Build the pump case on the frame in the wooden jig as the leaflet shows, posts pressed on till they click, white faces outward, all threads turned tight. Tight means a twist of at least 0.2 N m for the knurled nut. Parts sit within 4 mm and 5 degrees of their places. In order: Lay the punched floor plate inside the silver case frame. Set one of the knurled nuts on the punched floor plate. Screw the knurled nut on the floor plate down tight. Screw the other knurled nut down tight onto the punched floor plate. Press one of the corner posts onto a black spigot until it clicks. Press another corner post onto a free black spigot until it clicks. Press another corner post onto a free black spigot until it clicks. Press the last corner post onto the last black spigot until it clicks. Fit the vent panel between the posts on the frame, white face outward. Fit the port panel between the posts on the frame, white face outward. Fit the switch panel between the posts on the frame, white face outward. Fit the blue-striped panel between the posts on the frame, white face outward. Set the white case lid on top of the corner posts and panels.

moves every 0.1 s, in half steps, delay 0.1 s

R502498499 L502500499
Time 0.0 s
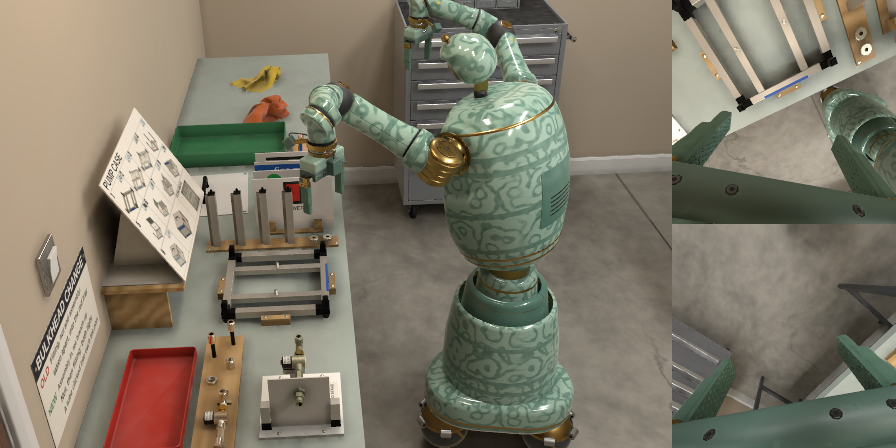C531 R557737894501600499440500420110e623707878 L484734657500600500560500580110e490697727

R502494499 L502494499
R504480498e503484496 L504484498e503488496
R504464498501500502500e503468492 L504468498501500502500e506476495
R504450495e502454487 L504456495e512464493
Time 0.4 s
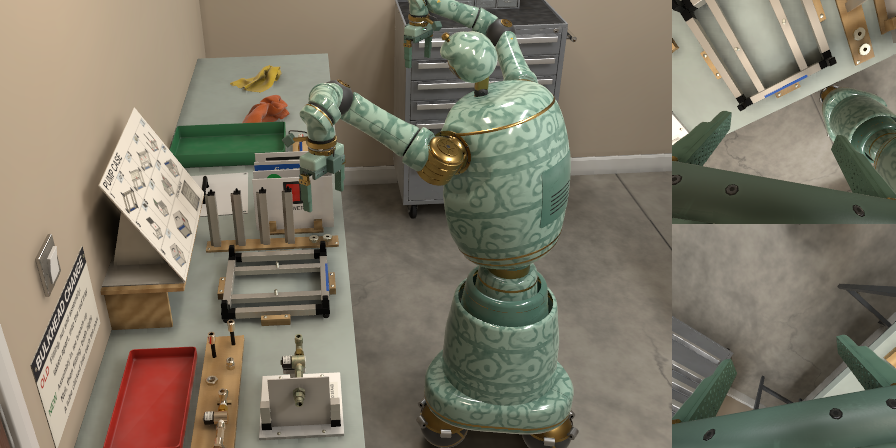C531 R557733894500600500440500420110e623703877 L484730657500600500560500580110e491695727

R503446496e496450484 L504446495e515456494
R500446500e496448484 L500446500e515456494
R502450499e497450486 L500452500e513458495
R502454499e497452486 L502454499e512460498
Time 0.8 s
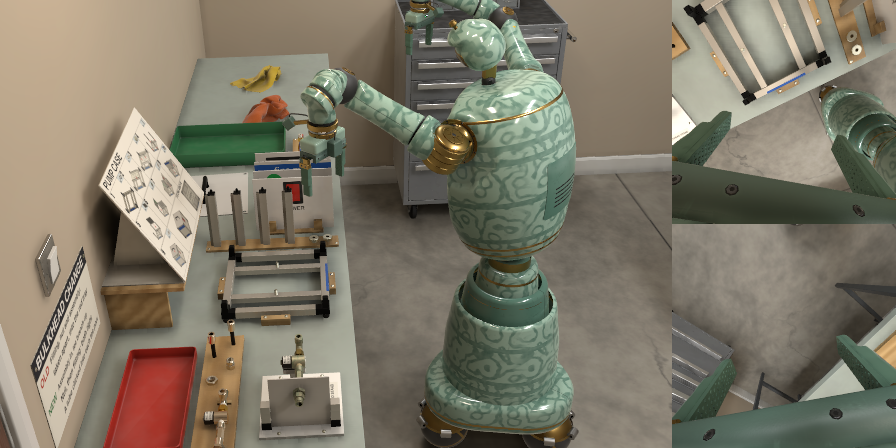C531 R558721894500600500440500420110e623692873 L485719656500600500560500580110e494685725

R500456500e498454488 L500456500e512460498
R500456500e495452487 L501454502e512460498
R500458500e495454487 L501456502e512462496
R500462500e496460488 L500462500e510468497
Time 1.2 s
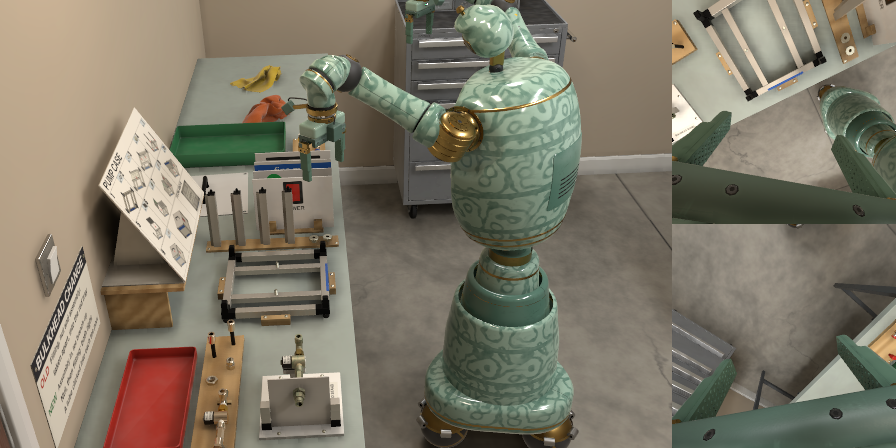C531 R558712894500600500440500420110e622682870 L485710656499600500560501580110e497677725

R500468500e495464491 L500468500e507472496
R498470501e495464491 L498468501e506472499
R499476503500500500500e496466493 L498474501e504476500
L500486500499500498500
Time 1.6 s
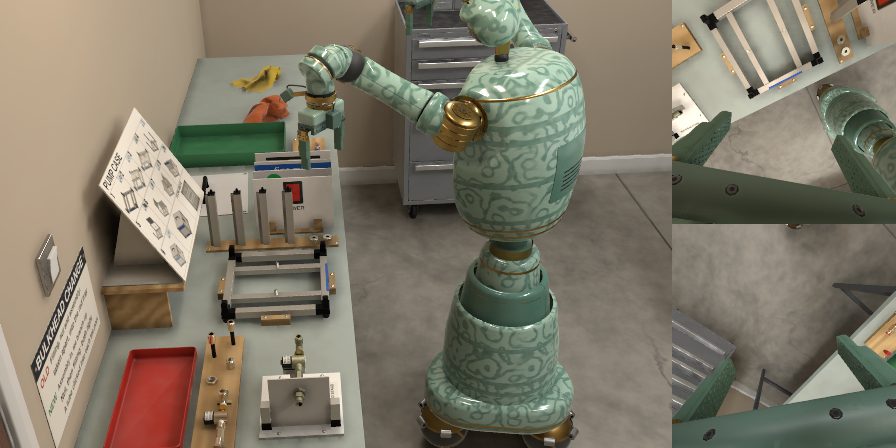C531 R557706894500600499440500420110e621675868 L484703657499600500560501580110e498671725

R500498500
R498502501499500498500
hold
L502498499
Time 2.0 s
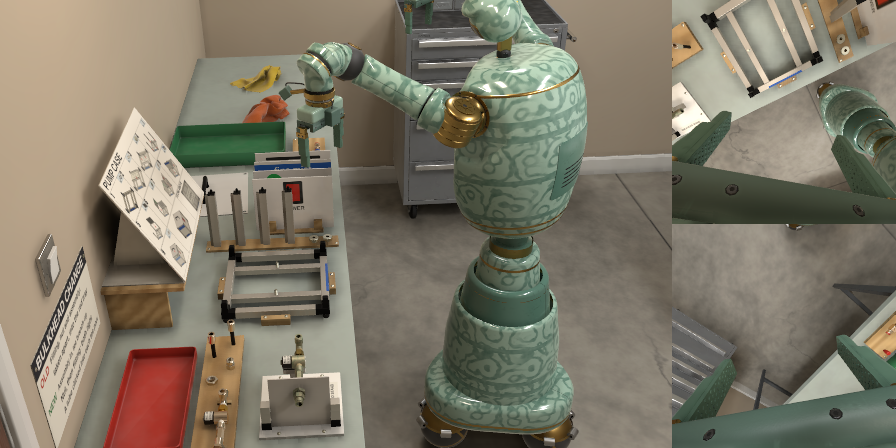C531 R557706894501600499440500420110e620674868 L484703657500600499560500580110e498671725

hold
B500504503
B499512511
B498523520
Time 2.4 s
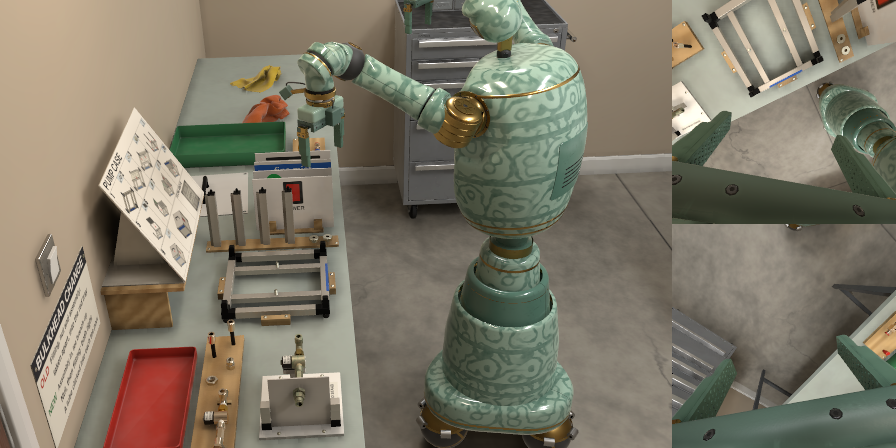C531 R555707893501600499441499419110e618674867 L484703654500600499559501581110e497671722

R497494490 B498532528
B497540535
B496547541
B496552544
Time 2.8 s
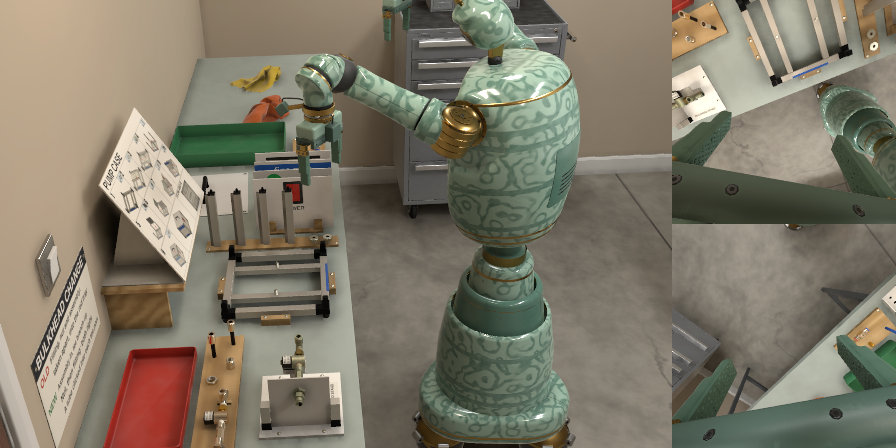C531 R531706871501600499450500414110e597674852 L485703627500600499551501586110e491671696

B496554547
B495555548
B495553546
B496549542
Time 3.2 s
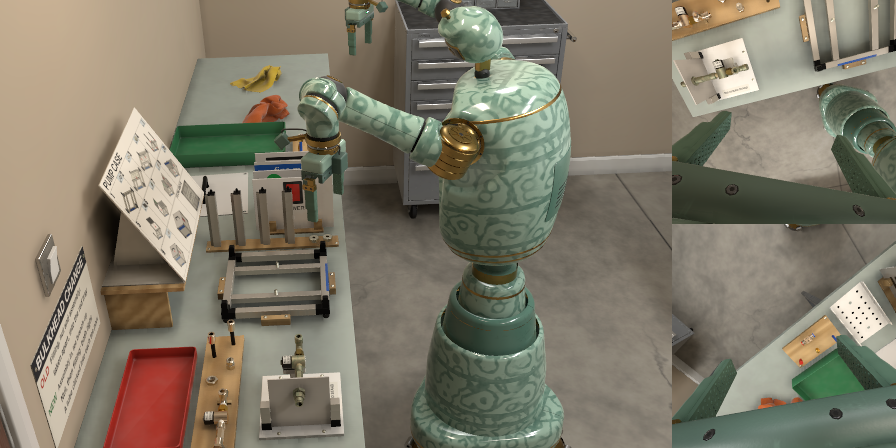C531 R502706838501600499462500408110e570674829 L489703590501600500538500592110e487671660

B497543537
B497536531
B498527523
B499516515
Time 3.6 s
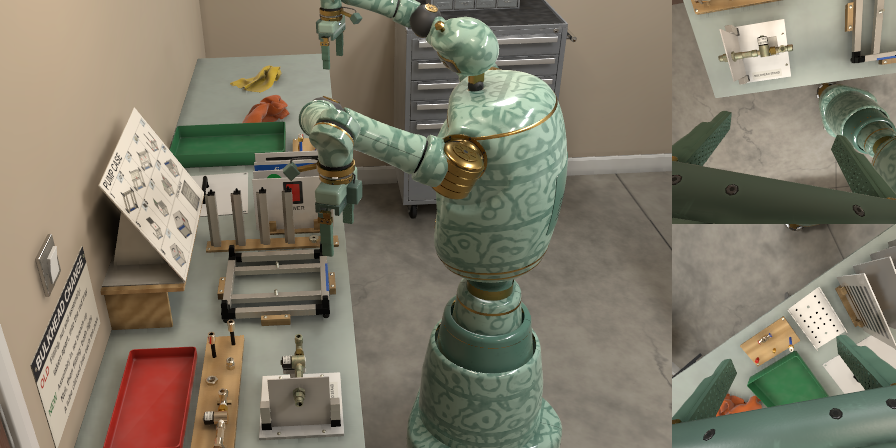C531 R485706813501600500471500404110e553674811 L496703565501600500530500595110e486671635

B500508507
B502509508
B506519517
B510532530
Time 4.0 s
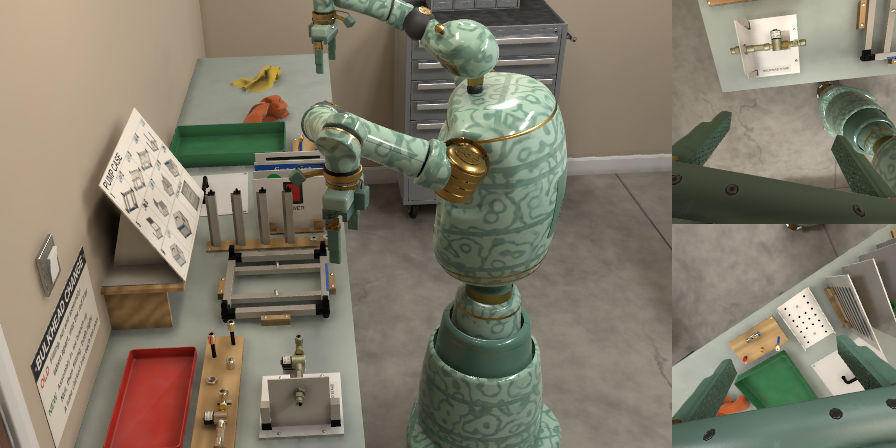C531 R479706807501600499474499404110e547674805 L498702560500600499526501596110e486671626

B513544540
B515553548
B516559553
B516562555
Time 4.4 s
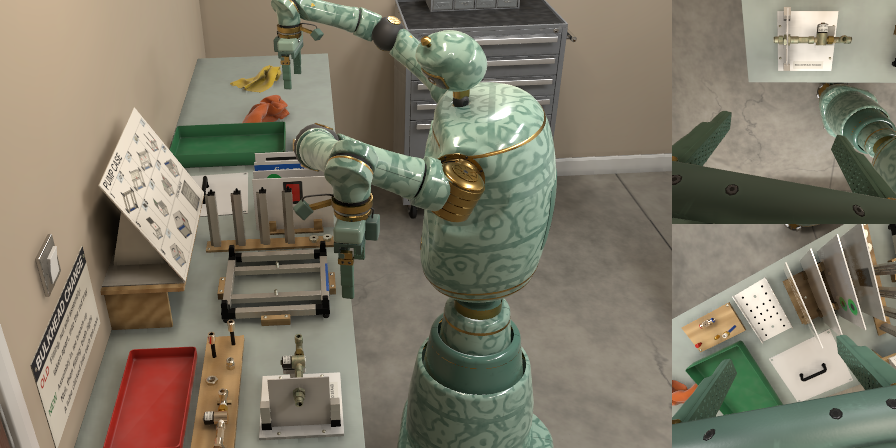C531 R452706770501600500487500401110e520674779 L504703528501600499513501599110e483671594

B516561554
B515557551
B514549545
B511539536
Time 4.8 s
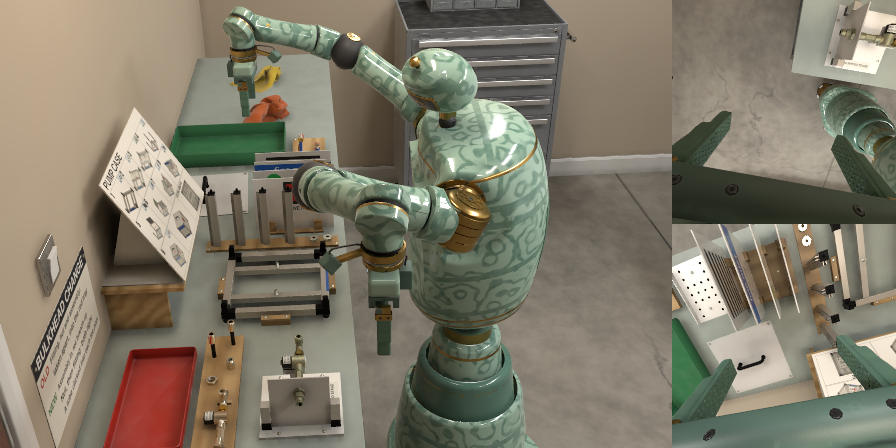C531 R428706726502600500502500400110e494674745 L516704494501600500498500600110e486671557

B508527525
B504513512
hold
hold
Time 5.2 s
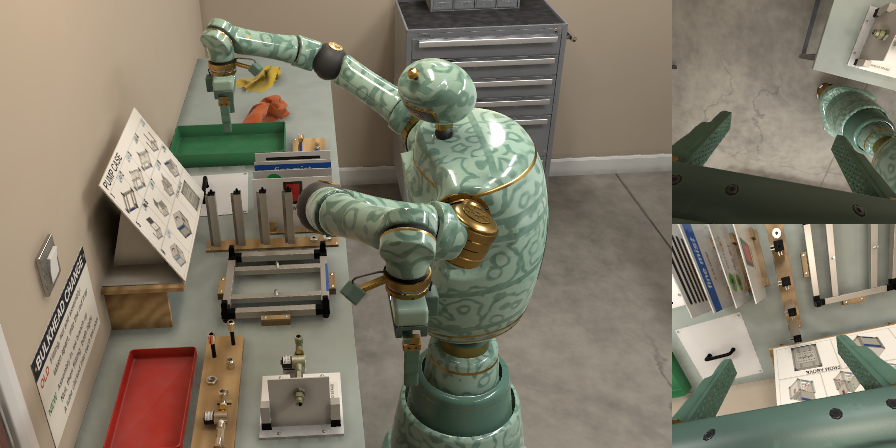C531 R423706712501600500507500400110e488674734 L521703484501600500494500600110e488671546

hold
hold
hold
hold
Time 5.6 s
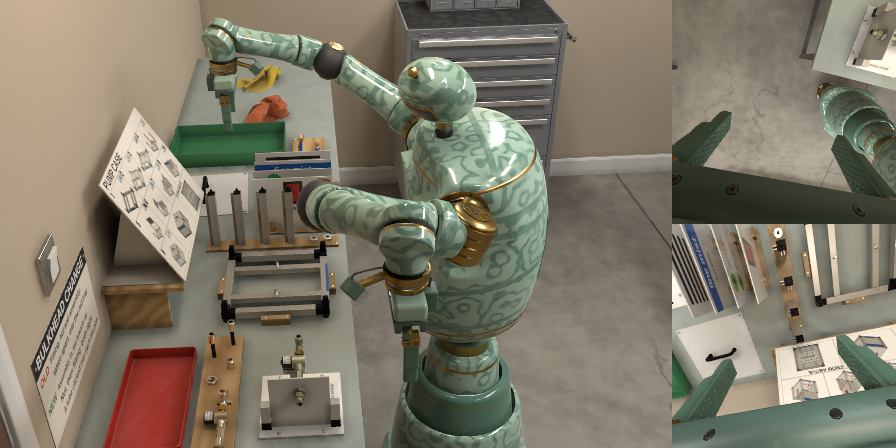C531 R423706713501600500507500400110e488674735 L521703485501600500494500600110e488671546

hold
R512500523501482497460
R524498546500460496460
R535498572502440495460
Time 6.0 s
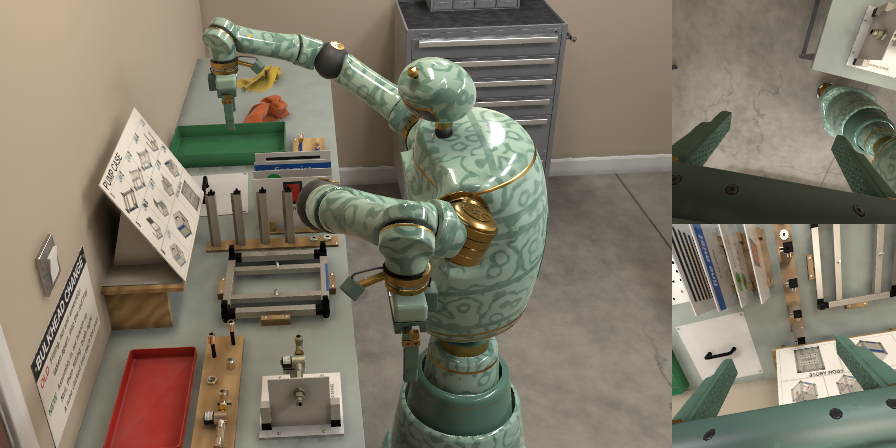C531 R425706718503600500520500402077e490673737 L521703485501600500494500600110e488671546

R544500588503426494460
R548500595505420493460
R547500597507418492480
R547500597508418494500
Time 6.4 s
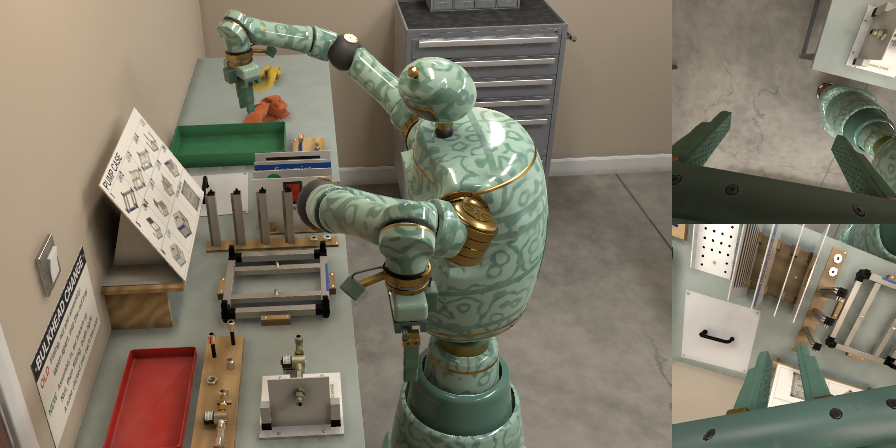C531 R434706737506600506569500428018e500671747 L521703485501600500494500600110e488671546

R546500600509418495500
R546498600509418495500
R545498598510416497500
R542498598511416499500e556522543
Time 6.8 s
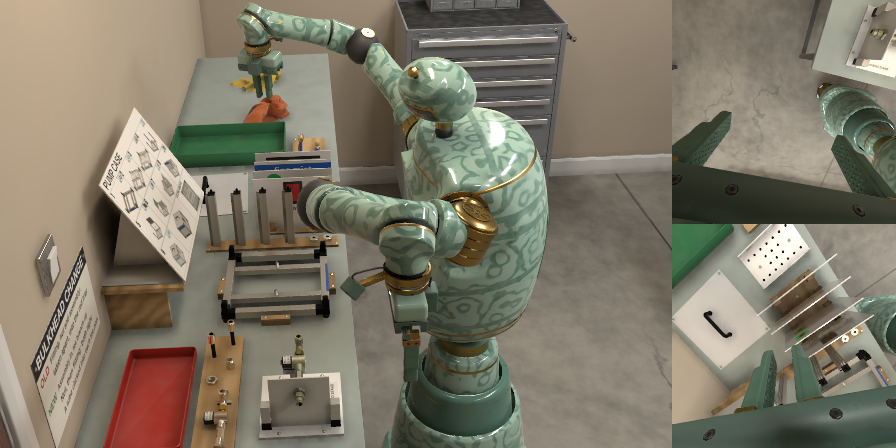C531 R444706758502599514598500480018e512672755 L521703485501600500494500600110e488671546

R540500598511418499500e552538543
R540500598512418501500e554546542
R540498598511416503500e554552539
R542498598511416503500e549556533
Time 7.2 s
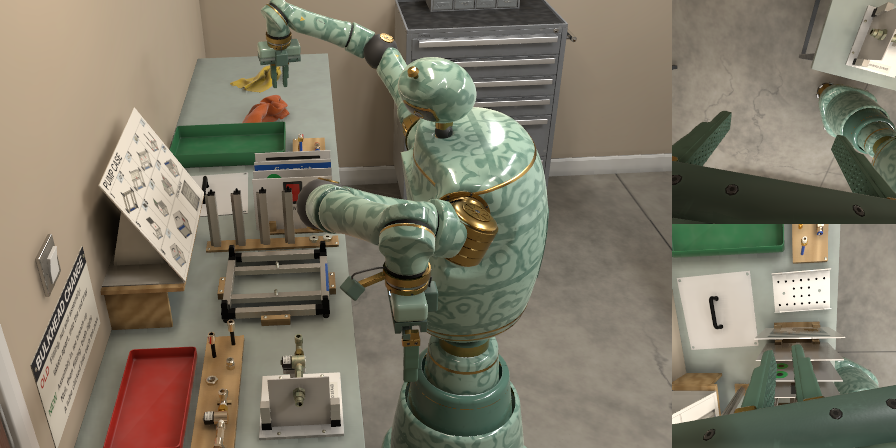C531 R452706779491598519592501540018e524681764 L521703485501600500494500600110e488671546

R541498596510418506500e543558527
R540498594508420507500e535552520
R540500594508418507500e525538514
R543506595506418508500e516526510
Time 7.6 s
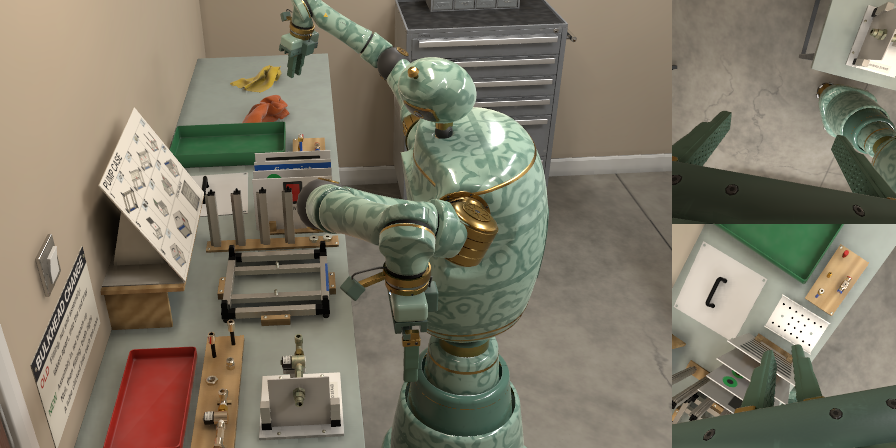C531 R461706799476596514553501585018e532692769 L521703485501600500494500600110e488671546

R541516591506420508500
R537540580504428507500
R530564566504440507500
R521588545503458505500
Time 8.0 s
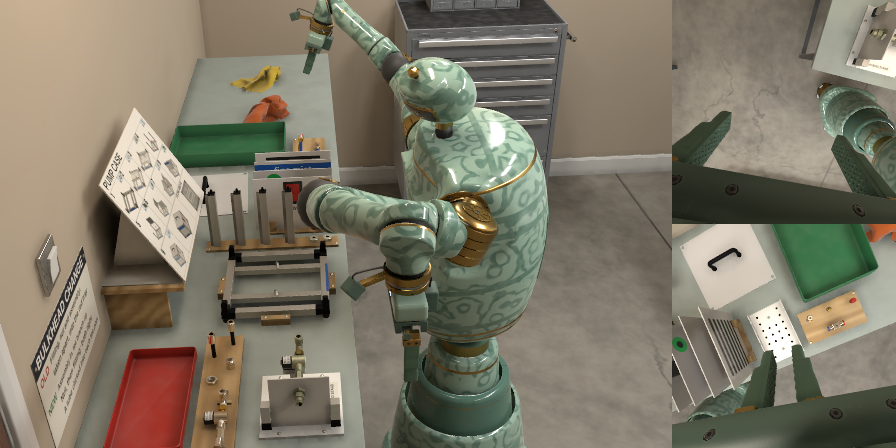C531 R469714815467594500503501600018e533695769 L521703485501600500494500600110e488671546

R512602527502476504500
R507608512501490502500
R502610504
R499610498
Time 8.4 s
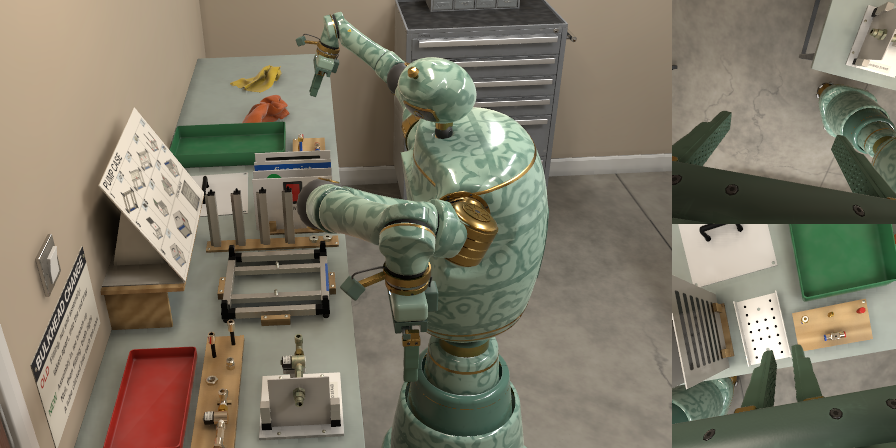C531 R471737819466594497491500600018e539704771 L521703485501600500494500600110e488671546

R499610498
R499610498
R499608498
R500608500e498500501
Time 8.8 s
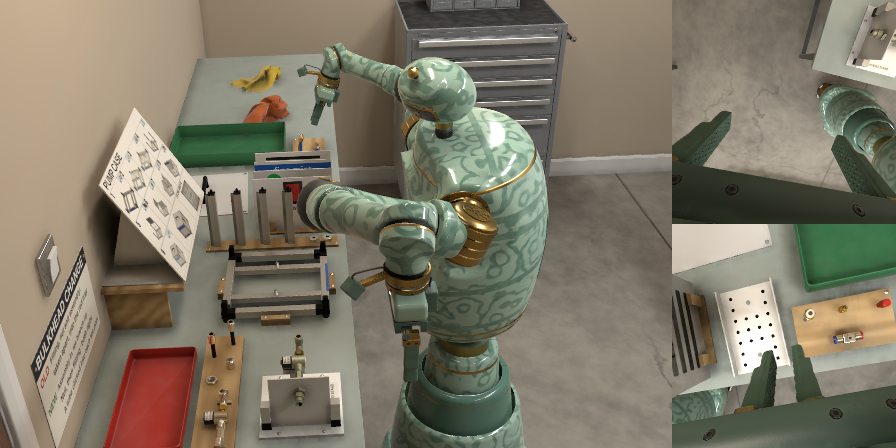C531 R471761819466594497492500600018e542710771 L521703485501600500494500600110e488671546

R500602500498500501500e485488501
R500582500e477488499
R500560500e478494498
R499530498e488496499
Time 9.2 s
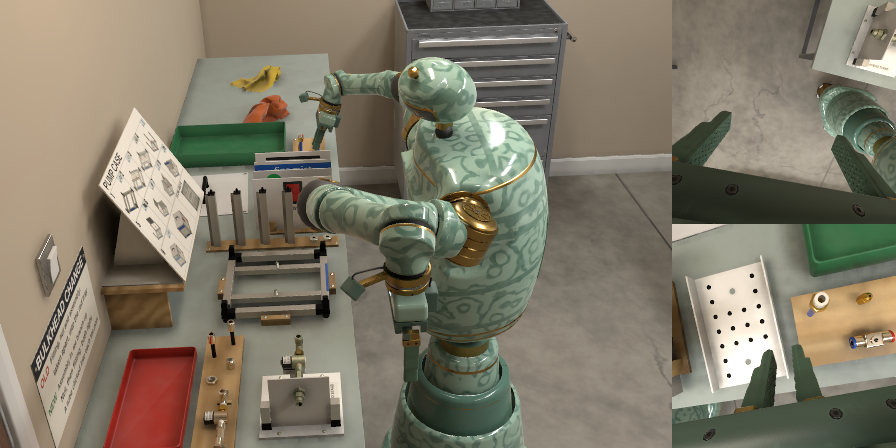C531 R471779819466594497491500600018e538708771 L521703485501600500494500600110e488671546

hold
R500498500
hold
hold
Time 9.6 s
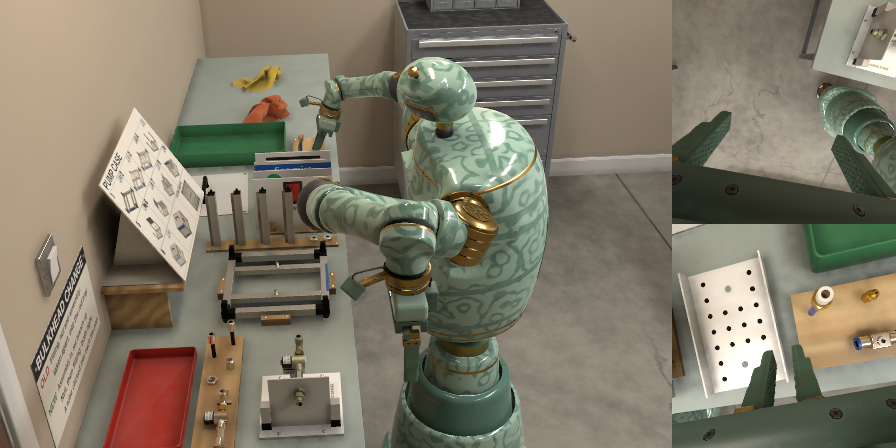C531 R471780819466594497492500600018e538707771 L521703485501600500494500600110e488671546

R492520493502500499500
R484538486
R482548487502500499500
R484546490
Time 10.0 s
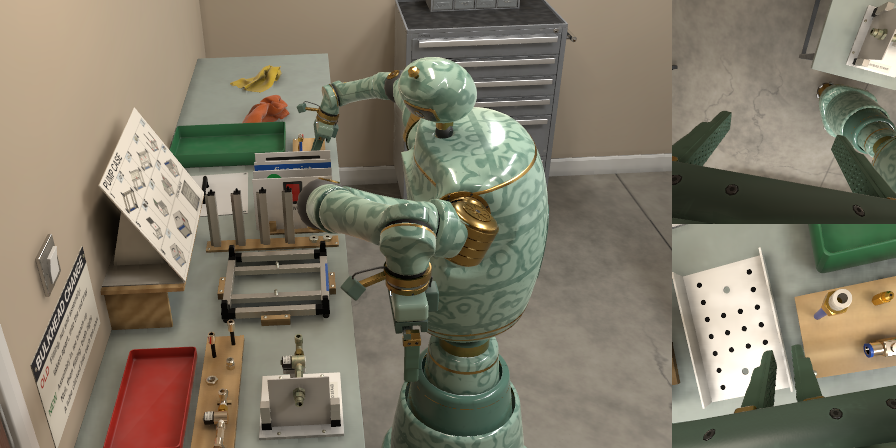C531 R468786817466594498492499600018e533707770 L521703485501600500494500600110e488671546

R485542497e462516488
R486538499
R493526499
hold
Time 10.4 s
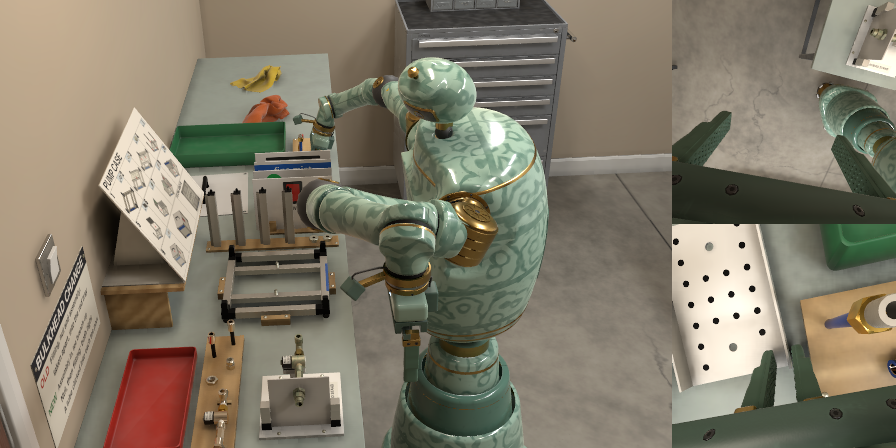C531 R465795816466594498491499600018e526710768 L521703485501600500494500600110e488671546

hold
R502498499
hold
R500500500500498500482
